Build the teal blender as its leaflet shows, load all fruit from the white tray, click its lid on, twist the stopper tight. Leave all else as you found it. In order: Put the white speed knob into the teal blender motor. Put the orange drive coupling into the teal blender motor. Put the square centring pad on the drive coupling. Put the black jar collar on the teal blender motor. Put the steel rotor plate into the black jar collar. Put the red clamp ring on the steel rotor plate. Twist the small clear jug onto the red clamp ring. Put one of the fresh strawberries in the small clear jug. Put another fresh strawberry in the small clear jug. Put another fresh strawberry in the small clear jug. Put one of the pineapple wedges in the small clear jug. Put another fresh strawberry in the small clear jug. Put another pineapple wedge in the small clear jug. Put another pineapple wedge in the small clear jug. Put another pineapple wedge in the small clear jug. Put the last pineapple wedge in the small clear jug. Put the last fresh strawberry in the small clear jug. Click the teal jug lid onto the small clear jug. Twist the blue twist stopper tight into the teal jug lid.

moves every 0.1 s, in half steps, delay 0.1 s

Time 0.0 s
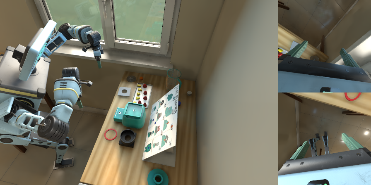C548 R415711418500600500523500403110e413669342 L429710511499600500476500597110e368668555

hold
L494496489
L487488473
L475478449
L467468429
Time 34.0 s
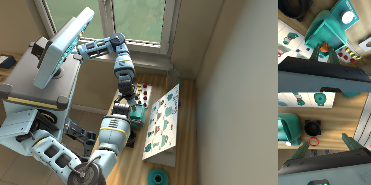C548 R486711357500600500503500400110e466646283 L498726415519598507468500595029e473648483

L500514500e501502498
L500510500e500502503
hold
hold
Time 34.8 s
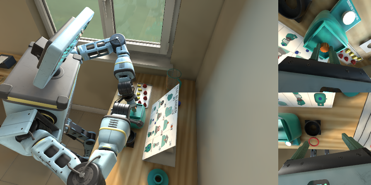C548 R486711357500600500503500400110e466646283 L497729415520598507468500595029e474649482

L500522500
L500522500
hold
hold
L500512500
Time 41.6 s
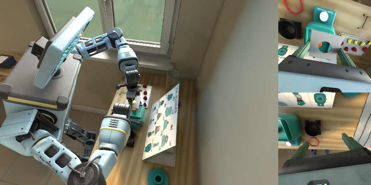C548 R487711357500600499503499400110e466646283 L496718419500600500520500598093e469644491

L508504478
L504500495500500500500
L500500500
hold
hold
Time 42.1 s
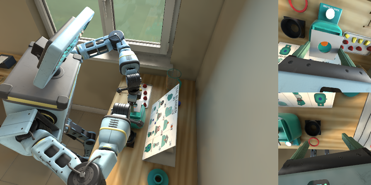C548 R486711357500600500503500400110e466646283 L497719415500600500520500598093e472645484

hold
hold
L500516500
L500530500
L500536500
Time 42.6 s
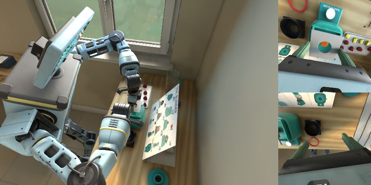C548 R486711357500600500503500400110e466646283 L497720415500600500520500598093e472645484

L501532498
L500526497
L500520500
hold
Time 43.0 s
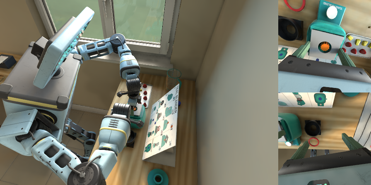C548 R486711357500600500503500400110e466646283 L497728414500600500521500598093e473650483

L500504500
hold
hold
L500500500500500500511
hold
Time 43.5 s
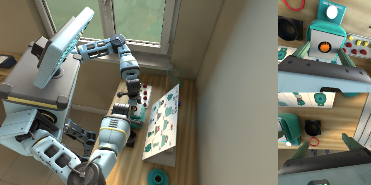C548 R486711357500600500503500400110e466646283 L497728415500600500520500598093e473650483

hold
hold
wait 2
R501516511500504500500 L499482502
R502536525500510500500 L499462504e493474508
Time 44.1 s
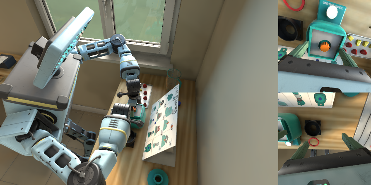C548 R486711357500600500503500400110e466646283 L497728415500600500520500598104e473650484

R503558542500516500500 L499456520e489470519
R505572552501520498500 L493462539e483476535
R507578556501522498500 L489478565e473486559
R505572555500520500500 L488490585e464494572
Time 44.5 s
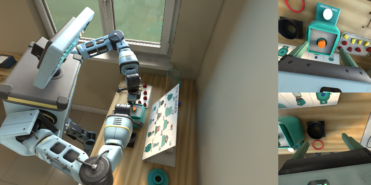C548 R487723365500600500492500400110e472651291 L496720419500600500520500598104e471645488

R503558542500516500500 L486506596e456504581
R502540528501510498500 L484516600e450510581
R501520514501504498500 L484522598e450514573
R500504503500502500500 L486524596
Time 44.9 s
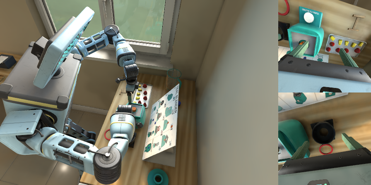C548 R488736374500600500480500402110e477658301 L493721439500600500520500598104e461645506

L486528596
L484530598502500501500
L485532593
L486530586e441512547
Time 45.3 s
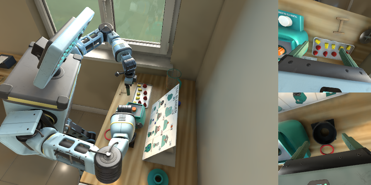C548 R488737375500600500479500402110e478659301 L490727460500600500521500598104e448650521

L488524566e458510530
L493516544e473510519
L497510521e486508509
L502498507
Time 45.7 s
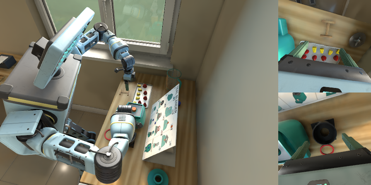C548 R487737375500600500480500402110e478659301 L487732475500600500521500598104e438653528

hold
hold
hold
hold
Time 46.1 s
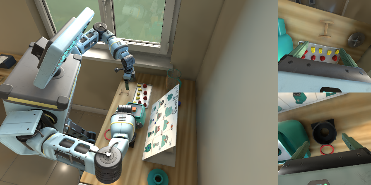C548 R488737375500600500479500402110e478659301 L487732476500600500521500598104e437653529

hold
R503516500
R504534498
R504546498
R503548500
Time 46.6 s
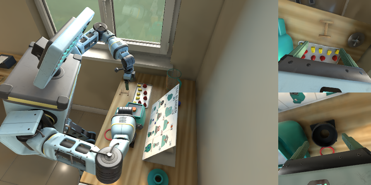C548 R488740375500600500480500402110e478661302 L487732476500600500521500598104e437653529

R503540500
R501528498
R500514500
hold
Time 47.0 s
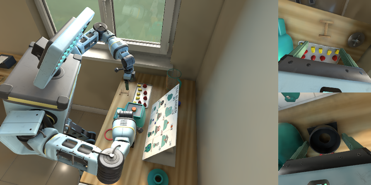C548 R488749374500600500480500402110e478666303 L487732476500600500521500598104e437653529

hold
R500500500500500500469
hold
hold
hold
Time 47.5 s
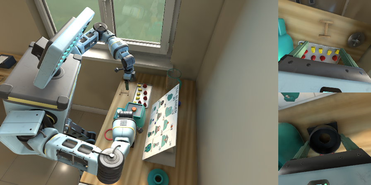C548 R488749375500600500480500402093e478666303 L487732476500600500521500598104e437653529

hold
hold
R500482500
R502460501
R502432504
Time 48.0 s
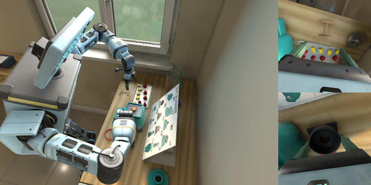C548 R488747375500600500480500402093e478666303 L487732476500600500521500598104e437653529

R501412508e498446496
R503400521e501440508
R507398535e504444522
R511408549e508450539
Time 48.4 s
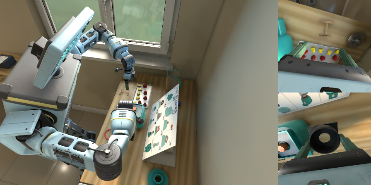C548 R489727378500600500479500402093e478655303 L487732476500600500521500598104e437653529

R515418566
R519434582
R521454595
R524474600
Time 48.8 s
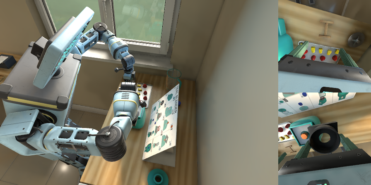C548 R493711394500600500479500402093e480646315 L487732476500600500521500598104e437653529

R524488598501498498500
R518500580
R512506553
R507506525
